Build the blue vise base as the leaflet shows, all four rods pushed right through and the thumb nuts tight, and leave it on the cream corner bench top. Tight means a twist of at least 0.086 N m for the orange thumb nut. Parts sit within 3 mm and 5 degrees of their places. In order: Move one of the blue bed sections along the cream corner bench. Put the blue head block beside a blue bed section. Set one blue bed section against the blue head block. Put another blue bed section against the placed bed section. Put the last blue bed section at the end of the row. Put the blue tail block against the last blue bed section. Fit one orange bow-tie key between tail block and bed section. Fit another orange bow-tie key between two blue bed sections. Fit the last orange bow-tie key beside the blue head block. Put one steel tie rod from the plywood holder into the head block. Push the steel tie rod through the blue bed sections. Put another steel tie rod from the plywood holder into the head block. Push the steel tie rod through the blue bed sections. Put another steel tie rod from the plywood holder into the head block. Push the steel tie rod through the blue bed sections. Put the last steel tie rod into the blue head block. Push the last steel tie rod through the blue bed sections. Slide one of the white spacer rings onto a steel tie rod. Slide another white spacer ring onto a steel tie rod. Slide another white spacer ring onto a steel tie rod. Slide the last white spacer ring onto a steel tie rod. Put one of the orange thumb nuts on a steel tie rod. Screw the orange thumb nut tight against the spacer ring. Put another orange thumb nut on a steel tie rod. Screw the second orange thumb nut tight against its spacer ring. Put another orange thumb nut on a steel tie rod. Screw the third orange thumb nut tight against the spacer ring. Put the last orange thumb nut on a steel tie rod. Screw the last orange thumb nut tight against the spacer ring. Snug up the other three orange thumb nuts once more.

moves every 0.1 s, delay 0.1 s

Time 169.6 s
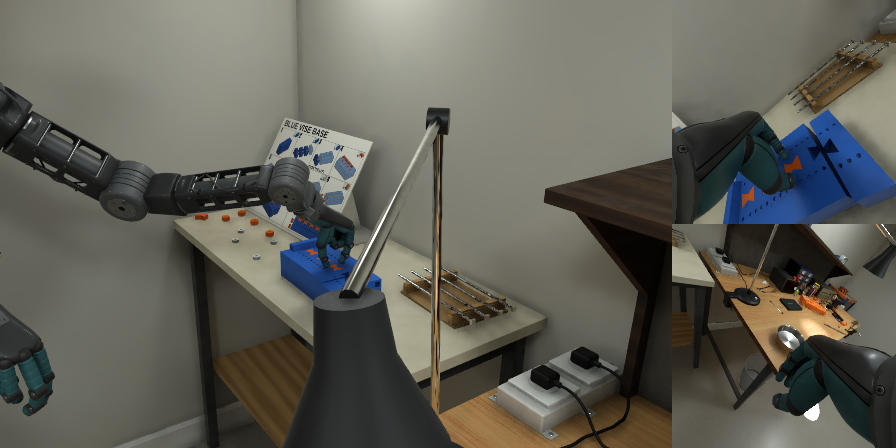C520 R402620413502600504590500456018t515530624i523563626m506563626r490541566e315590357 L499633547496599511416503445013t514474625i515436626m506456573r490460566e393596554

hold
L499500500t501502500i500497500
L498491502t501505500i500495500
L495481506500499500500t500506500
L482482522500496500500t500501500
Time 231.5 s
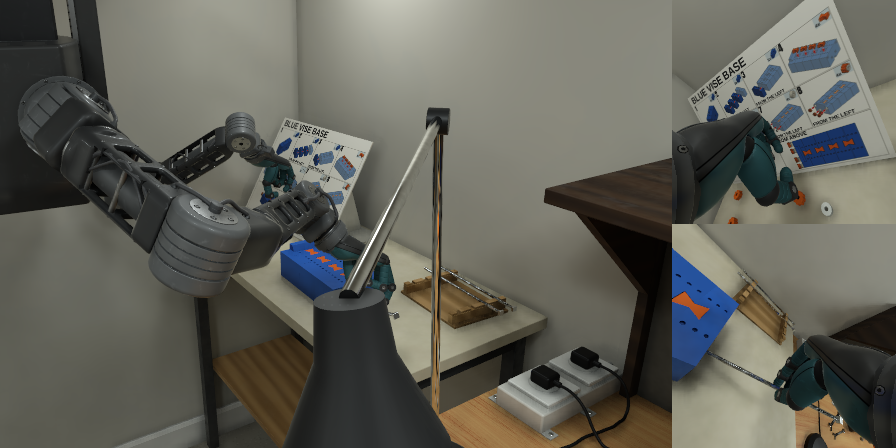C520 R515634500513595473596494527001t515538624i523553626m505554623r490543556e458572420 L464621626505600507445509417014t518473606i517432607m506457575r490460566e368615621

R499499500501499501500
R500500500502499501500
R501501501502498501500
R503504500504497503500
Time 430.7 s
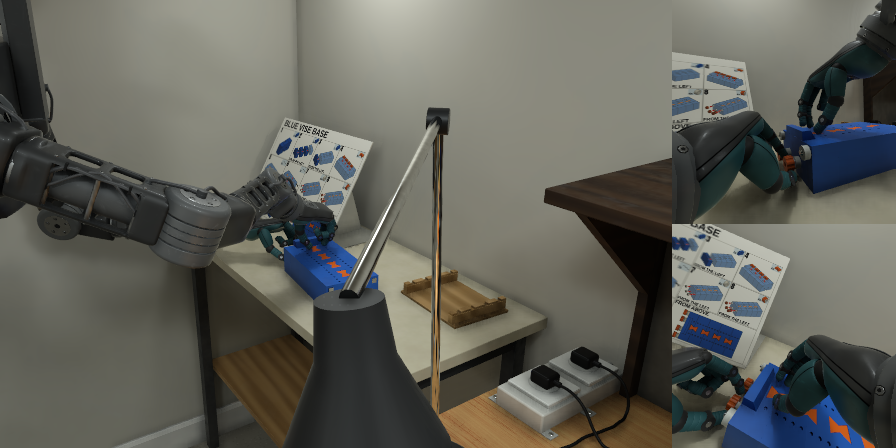C520 R487632575505594532585479549019t515531624i524564625m506564625r490540566e446579457 L476645584559569457419544461013t516472624i515433626m507456567r490458560e339624594

L502498501487500528500t499497501i500506500m500500506r500502505
L500500501492500519500t499496500
Lt499494500i500506500
Lt500499500i500505500
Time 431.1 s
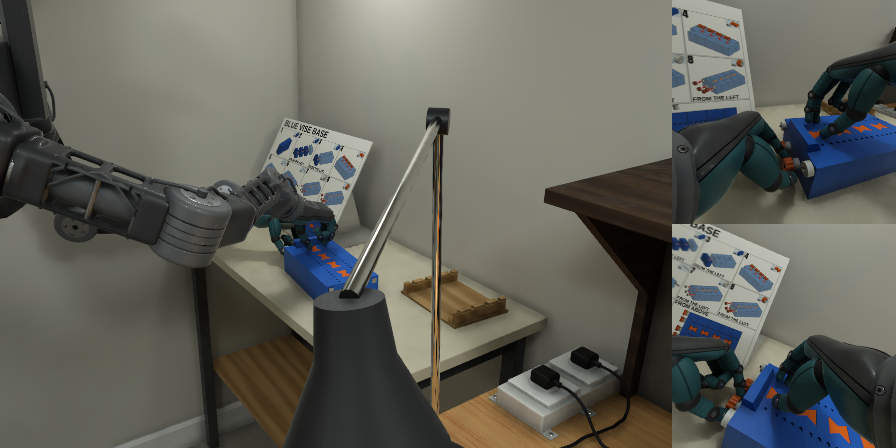C520 R487631575505594533585479549020t515530625i524564625m506564625r490540566e446579457 L476644584536576446411511457010t515471625i516437626m506456573r490460565e347623594

R496517496 Lt500492498i501508498
Rt495483501 Lt501485495i502516494m500500497r500500497
L497502499500500500500t502479493i504521491
Lm500500497r500500497
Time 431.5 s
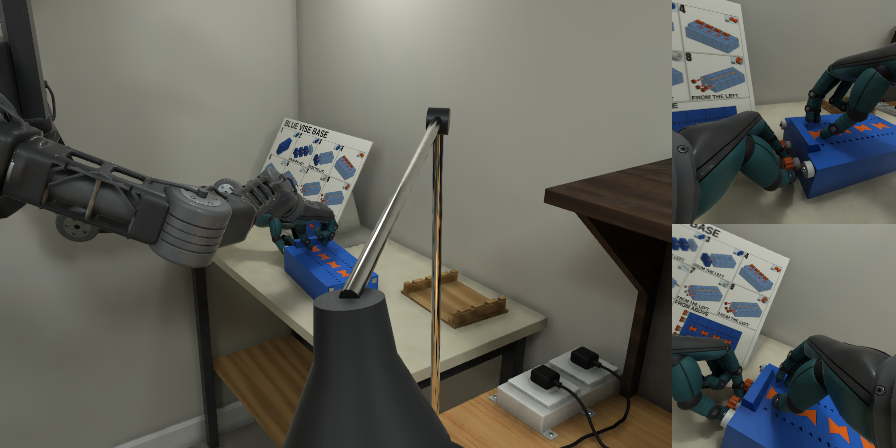C520 R487632575505594532585479549020t515530625i524564625m506564625r490540566e446579457 L476644584535576446410510457007t515469624i515438626m507456572r490460564e347623594

Lm500500497r500500497
L498501499500500499500m500500497
Rt496483501 L497501498503500495500m500500497r500500497
L496501498505500490500
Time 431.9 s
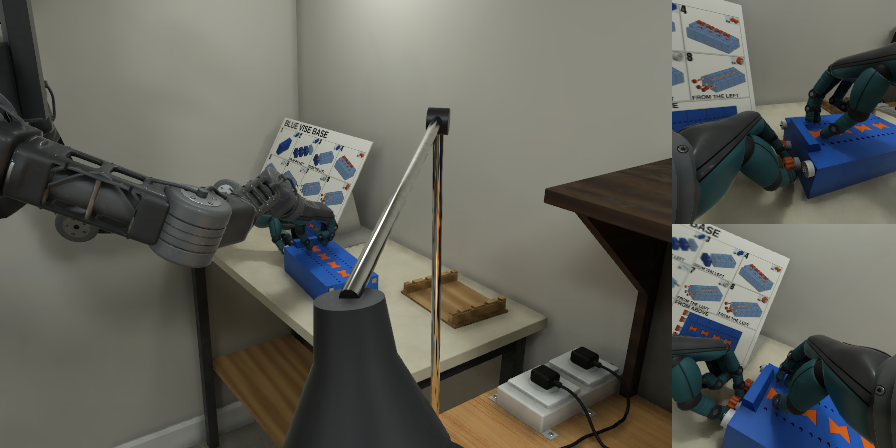C520 R487632575505594532585479549020t515530624i524564625m506564625r490540566e446579457 L476644585536576446411512457007t516469624i517439625m507456569r490460561e347623594

Rt496484501 L495502498507500486500m500500497r500499497
L495502498507500486500
L496502498505500489500m500500497r500499498
R497515496 L497501498503500493500t499483494m500500497r500499499
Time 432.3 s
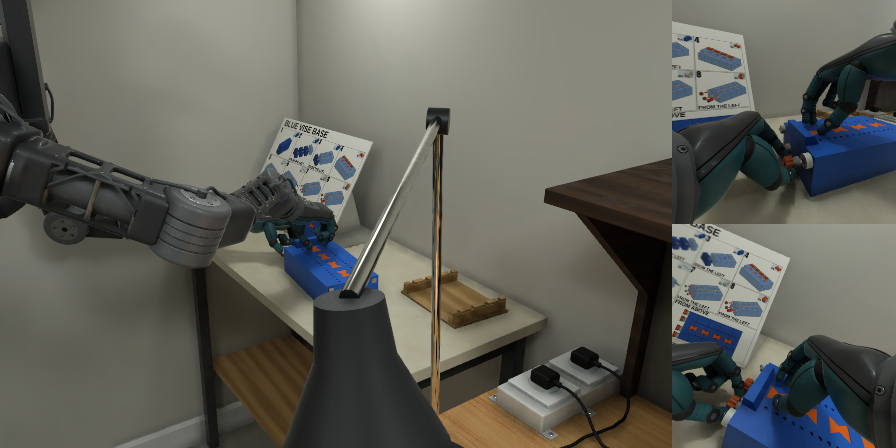C520 R487632575505594532585479549019t515530623i524564625m506564625r490540566e446579457 L476645584551572454415534459006t517467624i517438626m507456565r490459557e340624593

L498501498502500495500
L498501498502500495500m500499499r500499499
L497501499502500495500
R497516496 L498501499500500501500
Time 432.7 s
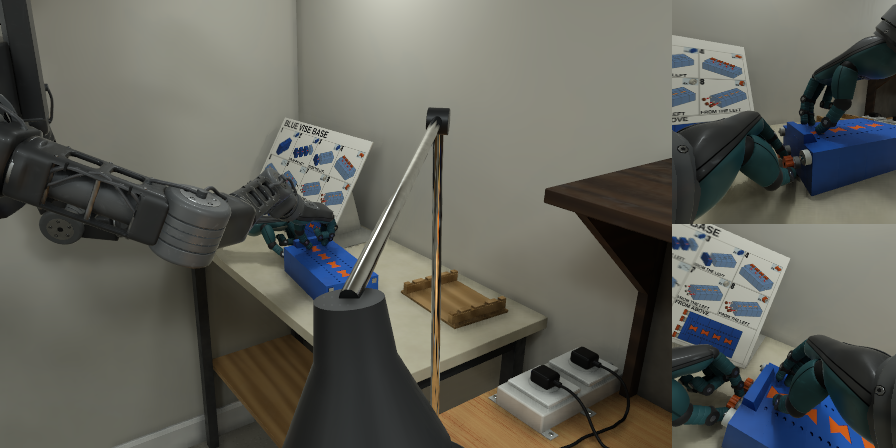C520 R487632575505594532585479549020t515530623i524564625m506564625r490540566e446579457 L476645584556570456418540460006t517467624i516438626m507455563r490458556e338624593

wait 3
Rt496485503
hold
hold
R497516496
hold
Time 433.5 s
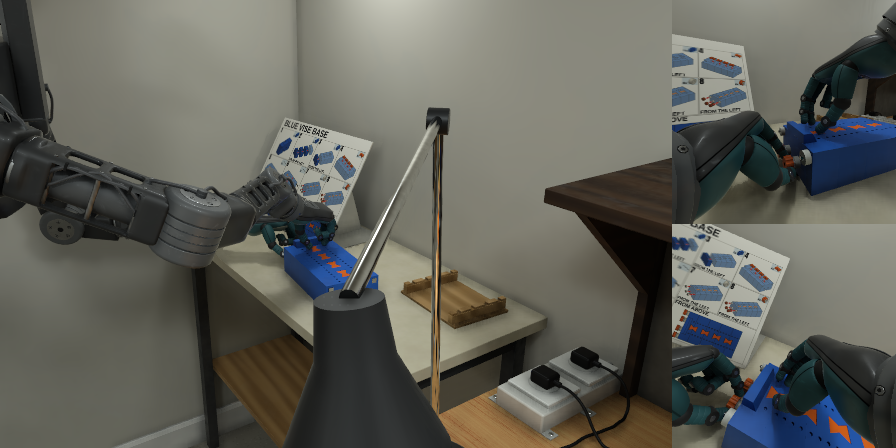C520 R487632574505594532585479549019t515530624i524564625m506564625r490540566e446579457 L476645584555571456417539460006t517467624i516437626m507455563r490458556e339625593

hold
L498501499502500494500
L497501499505500489500t498485495i503523491r500499500
L497501499506500486500
L497501499506501487500
